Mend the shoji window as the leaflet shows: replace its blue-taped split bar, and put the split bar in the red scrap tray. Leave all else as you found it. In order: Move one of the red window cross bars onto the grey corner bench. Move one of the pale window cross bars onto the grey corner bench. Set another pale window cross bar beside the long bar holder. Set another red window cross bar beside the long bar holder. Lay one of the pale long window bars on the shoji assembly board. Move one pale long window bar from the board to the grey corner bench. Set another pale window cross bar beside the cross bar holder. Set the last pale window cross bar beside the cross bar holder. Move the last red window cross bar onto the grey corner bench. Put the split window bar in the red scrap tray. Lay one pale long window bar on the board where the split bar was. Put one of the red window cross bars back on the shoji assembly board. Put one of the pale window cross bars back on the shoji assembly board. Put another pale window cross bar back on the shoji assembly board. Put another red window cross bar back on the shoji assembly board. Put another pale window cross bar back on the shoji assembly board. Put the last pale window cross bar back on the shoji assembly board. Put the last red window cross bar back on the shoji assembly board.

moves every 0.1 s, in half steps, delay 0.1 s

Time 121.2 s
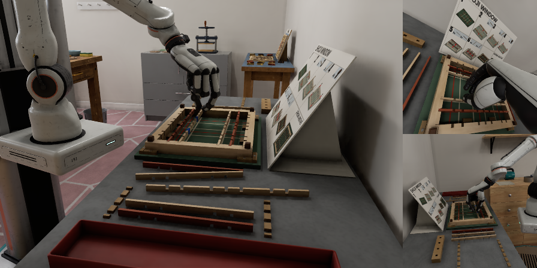C520 R501565490503600498586496449008t521551677i533581678m509581678r486557594l470555584e375458489

R481498460499470497500
R482498459500474500500
R482500459500478500500
R482504459500482500500
R483506461500484500500
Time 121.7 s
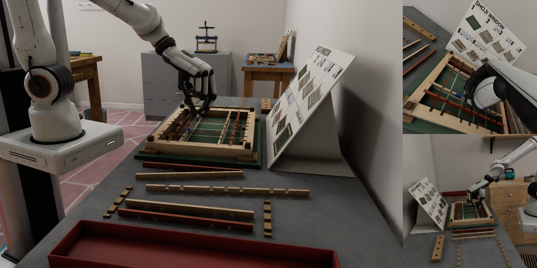C520 R497565480504600499597495474008t521551677i533581678m509581678r486557594l470555584e367459492

R487510466498490499500
R489516473
R491512484
hold
hold
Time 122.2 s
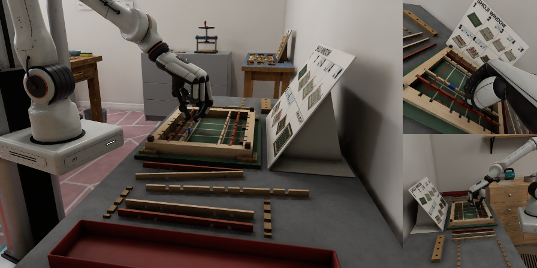C520 R494568472505600499598495482008t521551677i533581678m509581678r486557594l470555584e366459494

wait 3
R500500500
hold
R500500500
hold
hold
R501510498503500499500
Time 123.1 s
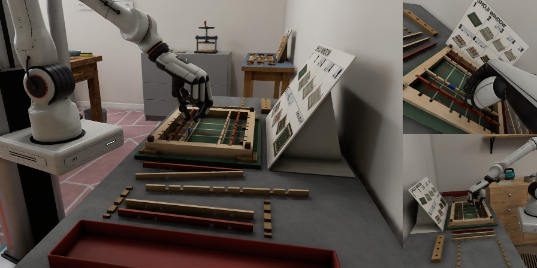C520 R494568472505600499598495482008t521551677i533581678m509581678r486557594l470555584e366459493

R499520497
R499520497
R500514500t500503500i500498500m500498500
R500508500t500505500i500495500m500495500
R498504499t500505500
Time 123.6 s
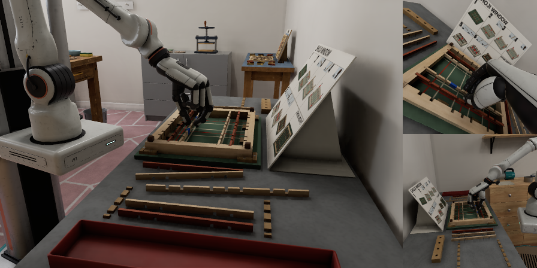C520 R494572472505600500598495482006t521553677i533580678m509580678r486557594l470555584e369459493

Rt501500500i500495500m500499500
Rt501505498i500498499m500498499
R498494499t501512496i499496498m500495497r500500497l500501497
R497486501t501518494i498493497m499492496r500500496l501500496
R500474500t501518494i498492497m499492496r500500496l501501496
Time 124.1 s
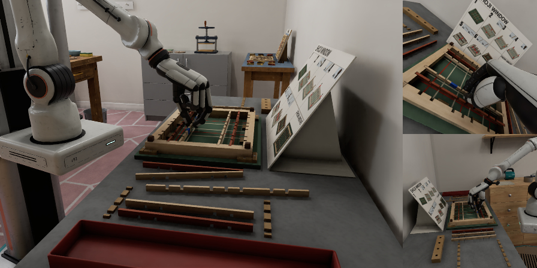C520 R494571472505600500598495482001t521555676i534578678m509578678r486557592l470556583e369459493

R500468500t502517494r500500496l501501496
R498466499r500500496
R498468499r500501496l500501497
R500480500r500501496l500501497
R500492500
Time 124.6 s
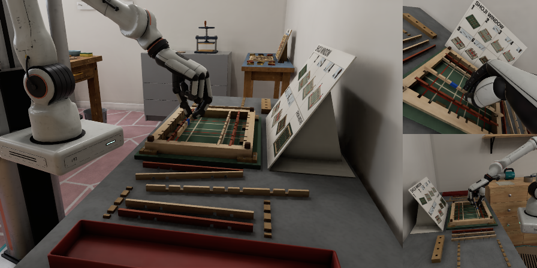C520 R494564472505600500598495482001t521556676i534578678m509578678r486558586l470557577e365460494

Rr499501496l500501497
hold
R499498497
R500490483i498491496r500502498l500501498
R499482466
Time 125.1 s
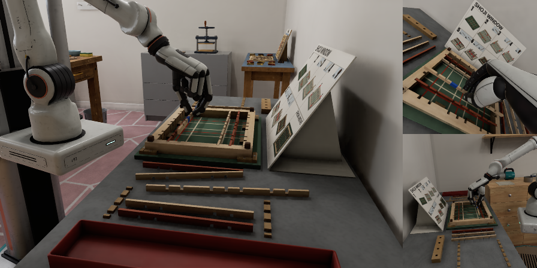C520 R494563472505600500598495482001t521556676i534578678m509578678r486559581l469559574e365460494

R502486438502508501500
R503496412500518500500
R504500396500526500500
R502500392499530502500
R503498390497536501500
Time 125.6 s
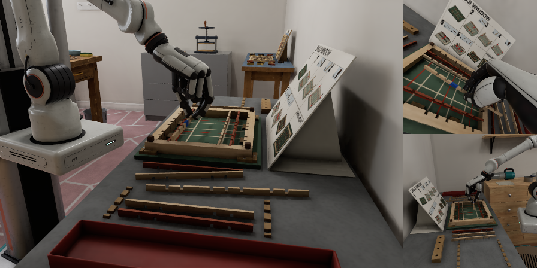C520 R495561454505600501596495471001t521556676i534577678m509578678r486560580l469560572e370459495

R501500396497538501500
R502500399496538499500
R503500405496538499500
R502498409494538501500
R502498409494538501500
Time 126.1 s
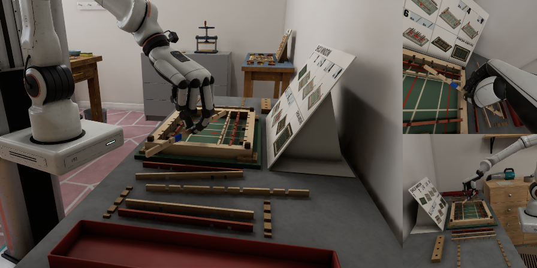C520 R496561427504600500581496441001t521556676i534577678m509578678r486560580l469560572e381458490

R503498412496538499500
R502498413496538499500
R502498416497538501500
R505496416496538502500
R504498413494540501500
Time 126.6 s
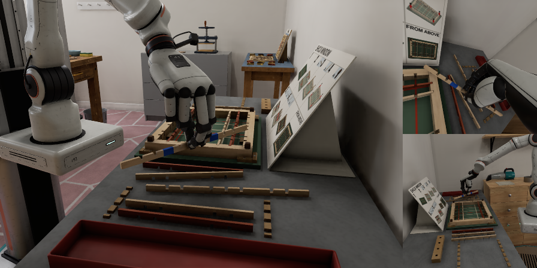C520 R497561401503600498552497415001t521556676i534577678m509578678r486560580l469560572e395460480

R504498413496538499500
R503498415497536501500
R502498409497538501500
R503498405494540501500
R503498400494538501500
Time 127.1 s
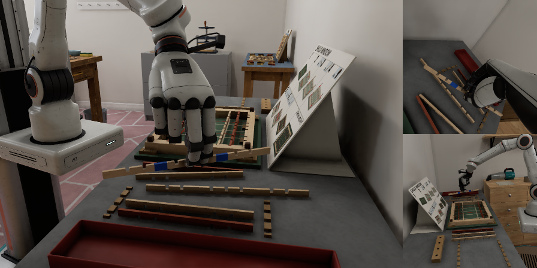C520 R498562377501600497519497402001t521556676i534577678m509578678r486560580l469560572e409466468

R505498399497536501500
R504500393497534501500
R504500393496530499500
R504502396496526499500
R503514407497516501500
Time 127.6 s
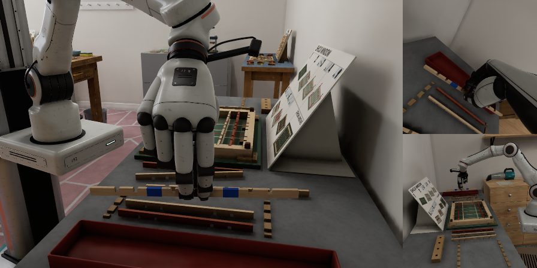C520 R499562351500600496490496401001t521556676i534577678m509578678r486560580l469560572e421476454

R502528423
R501532457
R500524486
R502510501t501516495i498492498m499491496r499501499
R501502503
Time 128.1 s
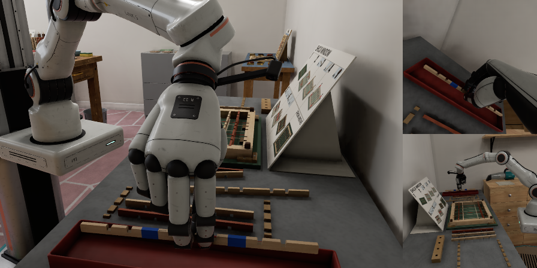C520 R499569335499600497483496401001t521556676i534577678m509578678r486560580l469560572e428488443

hold
R499498502498500499500
R499498502
hold
hold
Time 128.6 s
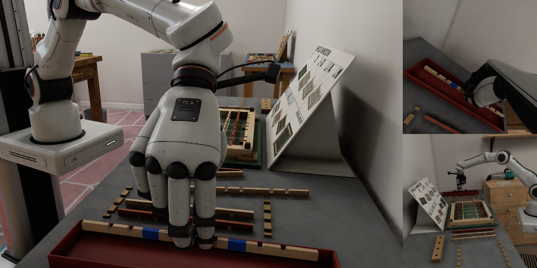C520 R499569335499600495484495401001t521555677i533577678m508577678r485561579l469560572e427488443

hold
hold
hold
R498496503
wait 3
R499510502
R501522503500502500500
R502530504
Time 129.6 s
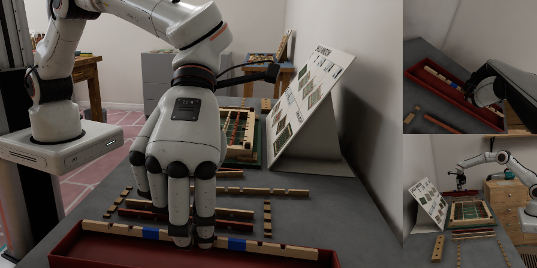C520 R499570335499600495484495401001t521555677i533577678m508577678r485561579l469560572e427488443

R502530504
R499524504
R499514504t501512496i499493497m500494497
R499506502t500504499i500498499m500498499
Rt500499500i500501500m500501500
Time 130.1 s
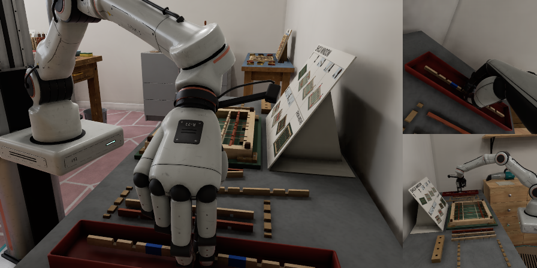C520 R500577336499600495483495402001t521555677i533577678m508577678r485561579l469560572e429489443

Rt500499500i500502500m500501500
R499498502t500498500i499502500m500502500
Rt500498500i500502500m500502500
Rt500496500i500503500m500503500
Rt500496500
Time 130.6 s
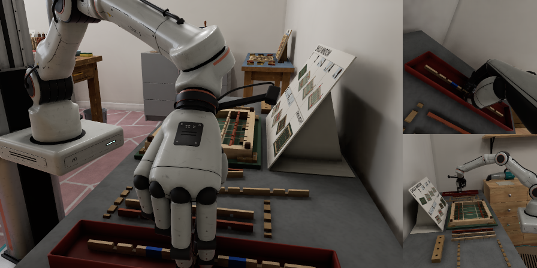C520 R500577336499600495483495402006t521553677i533580678m508581678r485561579l469560572e429489442

Rt500496500
Rt500496500
R499492502t500495500
R499484502t500495501
R499468502m499502500
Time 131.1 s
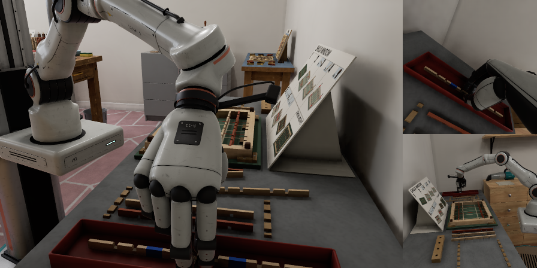C520 R500577336499600495483495402011t521550676i533583678m508582678r485561579l469560572e429489442

R498454503t500499501m499500500
R497448525t500502500m501500500r500498506l501498505
R498452555502496501500t501503500m501500500r500498505l500498504
R500466580502494501500r500497510l501497508
R499482597503494499500l500500505
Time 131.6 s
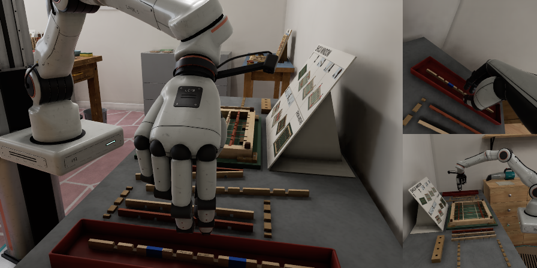C520 R500565346500600495485495401011t521550677i533583678m509583678r485558586l469557577e424481450

R498496601504494501500r500500505l500501504
R498500601504492501500r500500503l501500502
R500502602504492501500r500500503l501500502
R498502601504494501500l501499502
R499514592504494501500
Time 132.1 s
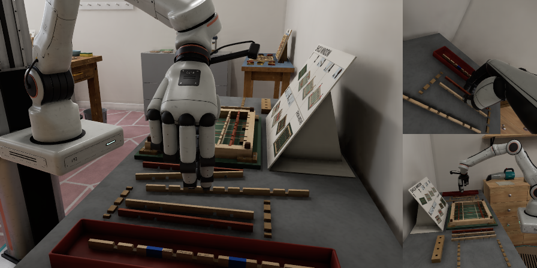C520 R500565373500600497491497400011t521550677i533583678m509583678r485557593l469557583e416469465

R500534580
R498542552504498501500l501499501
R497538525
R497524508
R499510502
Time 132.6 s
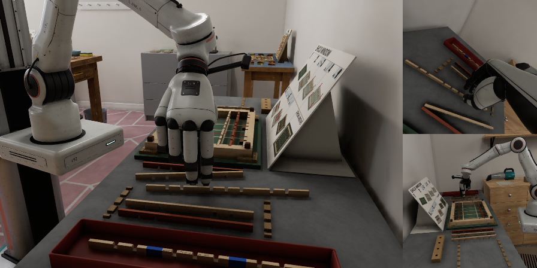C520 R500573385500600498493498400011t521550677i533583678m509583678r485557594l470556584e415468469

Rl500500501
hold
hold
R497508501
R497518501
R497522501
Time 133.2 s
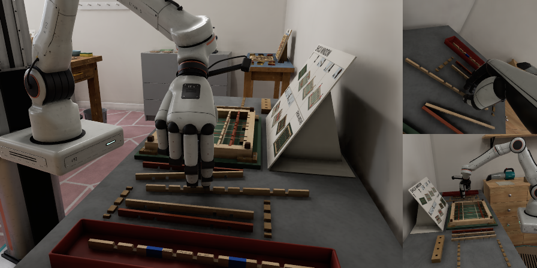C520 R500574385500600499493499400011t521550677i533583678m509583678r485557594l469556585e416468469

R497514501t500501500i500498500m500499500
R497508501t500505500i500495500m500495500
R499506502t500505500i500494500
Rt500505500i500494500m500495500
Rt500501500i500498500m501500500
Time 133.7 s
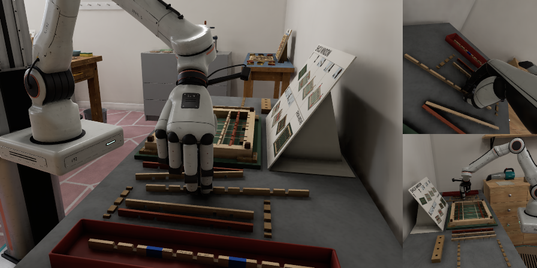C520 R500578385500600499493499400004t521553677i534579679m509579678r485557594l469556585e417469468

R497498501t501508497i499496498m500497498r500500499l501500498
Rt501515495i498494497m500495497r500500496l501500496
R497492501t502518493i498491496m499492496
R499484502t502517494r500500496l501501496
R500472500r500500496l501501496
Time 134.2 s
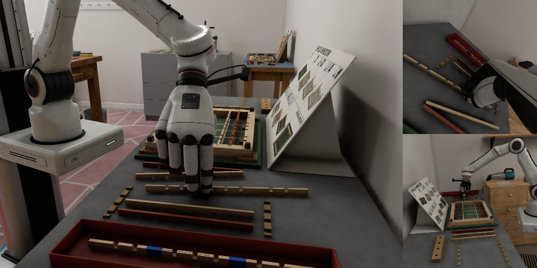C520 R500578385500600499493499400001t521555676i533577678m509578677r486557590l470556581e417469468

R498462499r500501496
R498454499r500501496l500501497
R497456501r500501496l500501497
R499470502
R499486502r500501496l500501497
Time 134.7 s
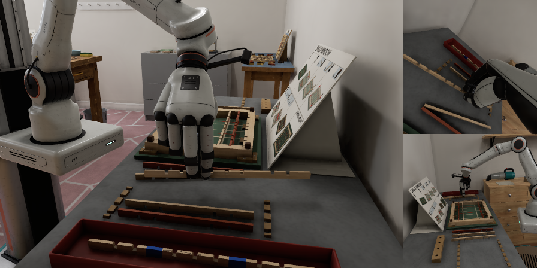C520 R500568385500600499493499400001t521555676i534577678m509578677r486558584l469558576e414467470

hold
hold
R493484507r499502499l500501499
R487470518
R470468543
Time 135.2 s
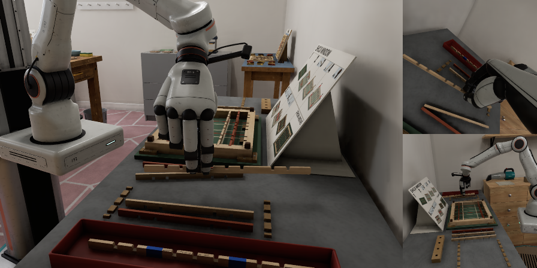C520 R499566386500600499493499400001t521555676i534577678m509578677r486559580l469559573e413466470

R456478567r500502499
R456488584
R465496590502498501500
R474500587501488503500
R484500572502476501500
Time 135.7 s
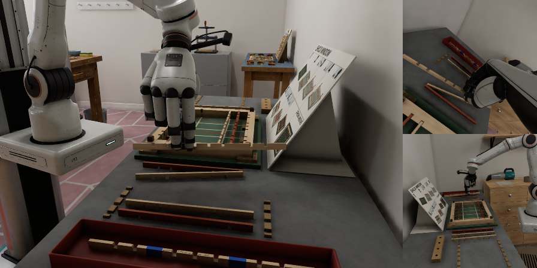C520 R490561404501600498494498400001t521555676i534577678m509578677r486561579l469560572e400461481

R491500559503470502500
R495500550503466502500
R499500543502464501500
R500498539503464499500
R498498538501464498500
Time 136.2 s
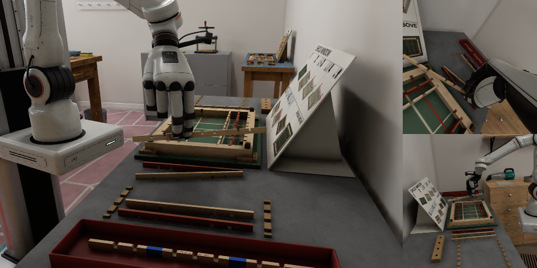C520 R488561420500600498522498402001t521555676i534577678m509578677r486561579l469560572e387458488

R499498536501464498500
R501500534501464498500
R502498533501466498500
R502498533503464499500
R502500533502464501500
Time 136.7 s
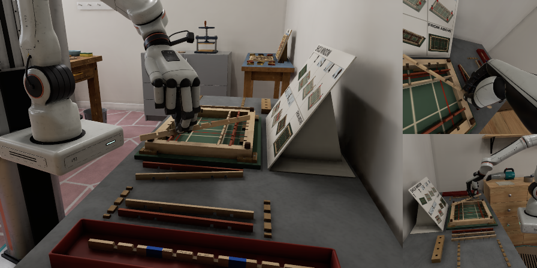C520 R489561430501600498553498415001t521555676i534577678m509578677r486561579l469560572e377458492

R502500533501464498500
R502500533501466498500
R500498532503466499500
R501500534503464499500
R502498536501464498500
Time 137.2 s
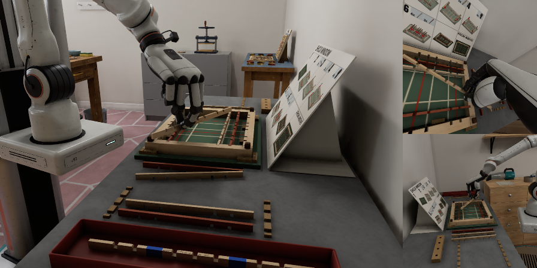C520 R489561440500600499580499440001t521555676i534577678m509578677r486561579l469560572e371459495

R504498537501464498500
R503500541503464499500
R503504546503466499500
R505510549503468499500
R505516549503472499500
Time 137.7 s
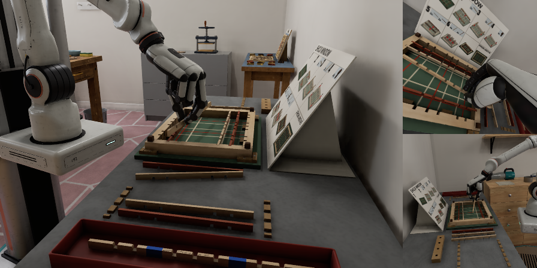C520 R490562451501600498595498469001t521555676i534577678m509578677r486561579l469560572e369459496

R503520534503484499500
R500520517
R499514504
hold
hold
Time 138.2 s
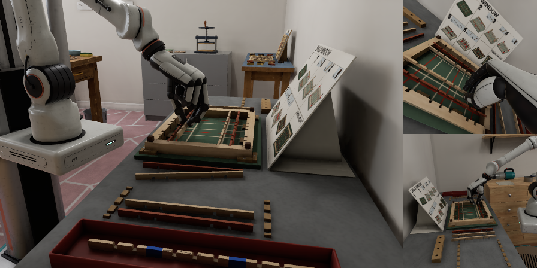C520 R491566457501600499598499479001t521555676i534577678m509578677r486561579l469560572e370459495

hold
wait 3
R501500498
hold
R498500499
hold
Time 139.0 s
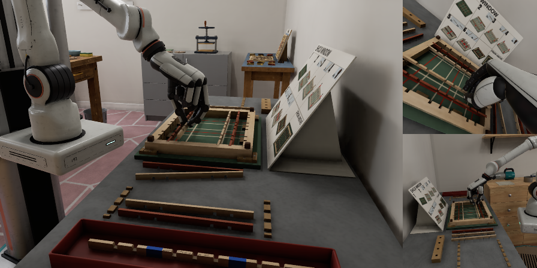C520 R491567457501600499598499479001t521555676i534577678m509578677r486561579l469560572e370459495

hold
R498504499501500498500t503516495m499491496
R498508499501500496500
R498510499
R500508500
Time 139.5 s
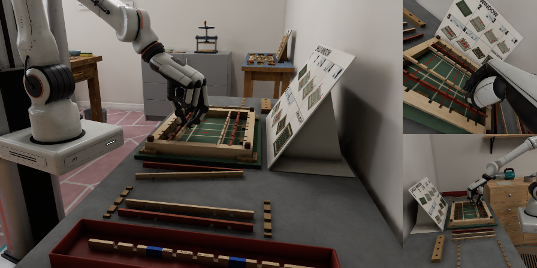C520 R491567457503600500598497479001t522555676i534577678m508577677r486561579l469560572e370459495

R502506501
R501504503
R498508503
R498512503
R500498500
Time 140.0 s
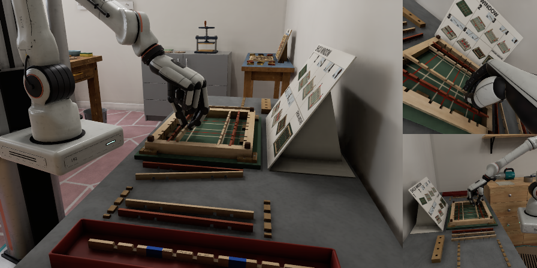C520 R491569457503600499598496479001t521555676i534577678m508577677r486561579l469560572e370459495

R497498501
Rt503518494m500493497
hold
hold
hold
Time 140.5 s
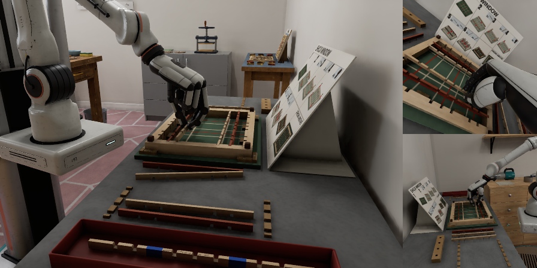C520 R491569457503600499598497479001t522555677i534577678m509577677r486561579l469560572e370459495

R499496502
R499492502
R499486502
R498484499
R498490499
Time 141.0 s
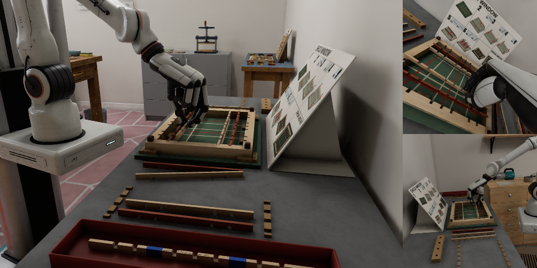C520 R491566458503600499598497479001t522555677i534577678m509577677r486561579l469560572e369459495

hold
hold
R498500499502498501500
R498504499501496498500
R498508496499494497500
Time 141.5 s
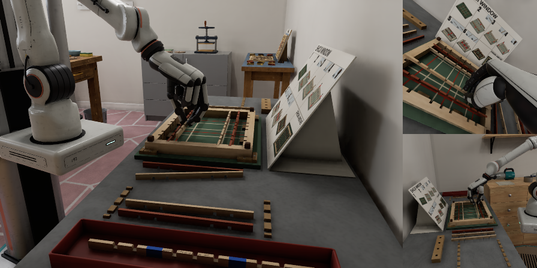C520 R491566458503600500598497480001t522555677i534577678m509577677r486561579l469560572e369459495

R498508496
R499506497
R500504500
R500504500
R503504499
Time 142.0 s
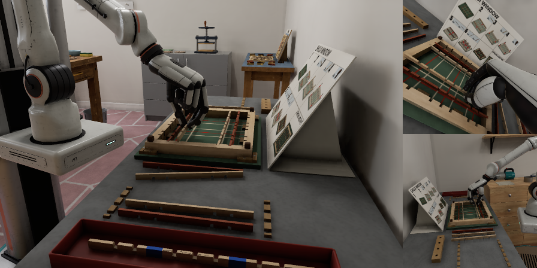C520 R491568457504600500598496482001t522555677i534577678m509577677r486561579l469560572e370459495

R506504499
R503504499
R498502503
R498504503
R499506502
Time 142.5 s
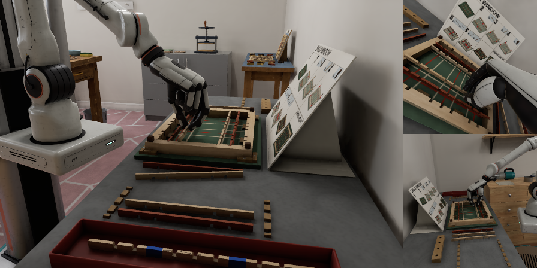C520 R491569458504600500598496482001t522555677i534577678m509577677r486561579l469560572e371459494

R498506499
R496502499
hold
R500500500t501517494
R503502499
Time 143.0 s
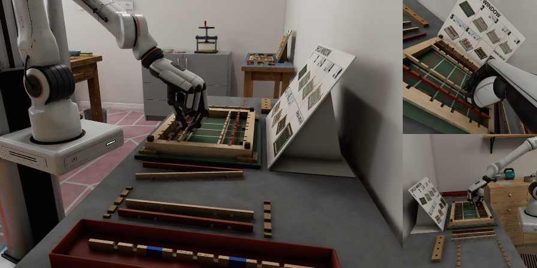C520 R491570458504600500598496482001t522555676i534577678m509577677r486561579l469560572e371459494

R504502498
hold
R498502499
R497504501
R497504501t502516495i498492498m499494497
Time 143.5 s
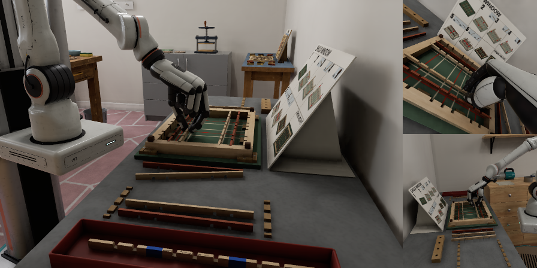C520 R492571457504600500598496482001t522555676i534577678m509577677r486561579l469560572e372458494

R498504499t501507498i499497499m500497499
Rt500499500i500500499m501500500
R500502500t500499500i500501500m500501500
Rt500499500i500502500m500502500
Rt500498500i500502500m500502500
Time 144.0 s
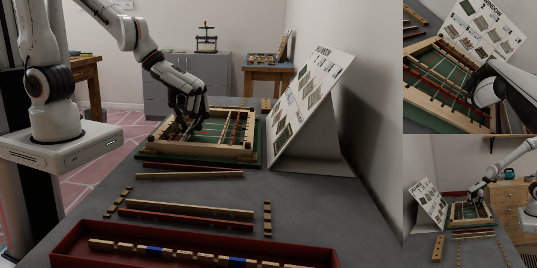C520 R492572457504600500598496482004t522553677i534579678m509578678r486561579l469560572e373458494

Rt500497500i500503500m500503500
hold
R498498499t500497500
R498490499
R499480502
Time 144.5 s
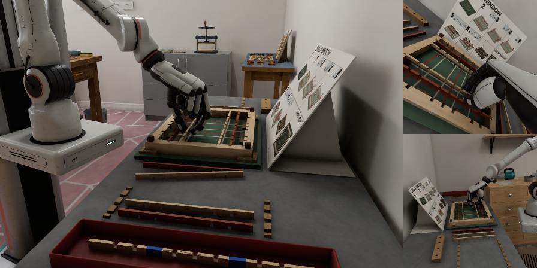C520 R492572457504600500598496482010t521550676i534582678m509582678r486561579l469560572e372458494

R502468508r500500501l500500501
R505460518t500501500i500501500r500498503l501498503
R509470528500506500500t500501500m500501500r500496505l500498504
R514488536502514501500r500495506l501497507
R514496539502518501500r500499508l500499505
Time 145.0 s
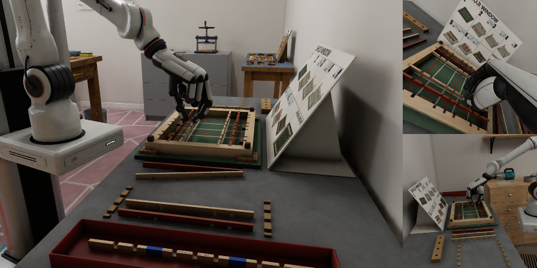C520 R493565462504600500598496479011t521550677i534582678m509582678r486558584l468558576e368459495

R513496541500518500500r500500506l500501504
R514496539500520500500r500501505l501500502
R514498536500522500500r500500503l501500502
R514500536501524498500r500500503
R513498541501528498500l500499502
